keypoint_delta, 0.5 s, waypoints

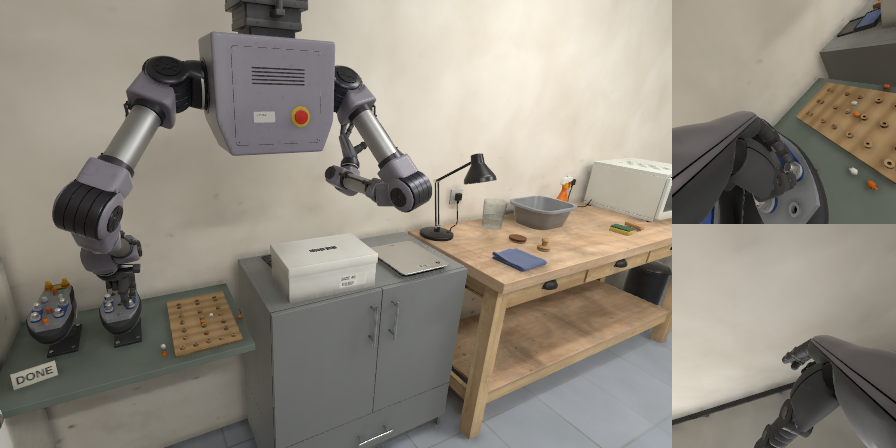R 104 149 1405, 64 -68 34, -73 -41 55, 96, tips 15 -12 123, 26 105 124, 5 106 125, -16 106 122, -40 102 103. L -599 624 999, -1 100 0, 21 0 -98, 3, tips 14 -33 124, 21 -58 125, 5 -45 63, -12 -43 56, -28 -40 51. Base. Camera 813, 1 34 94, 100 -3 0

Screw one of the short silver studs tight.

R500500500 L501500503485500507518501491t503486496i499514495m500500500r500500500l500500500 B500500500
